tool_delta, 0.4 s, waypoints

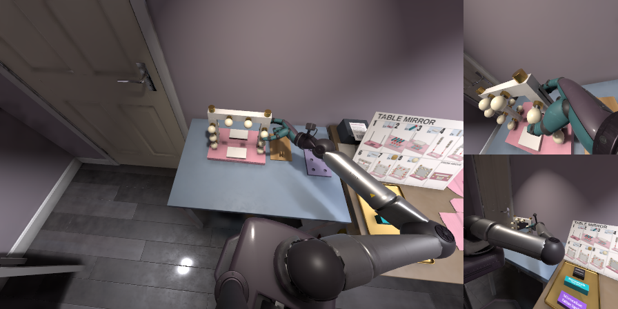R 150 571 480, -93 36 11, 12 0 99, 73, tips 15 2 125, 24 90 126, 6 90 126, -10 40 66, -22 39 59. Base. Camera 745, 0 85 53, 100 0 0

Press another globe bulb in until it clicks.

R500500500500500500481t502539494i499479499m499478496r500500494l501500495 B500500500
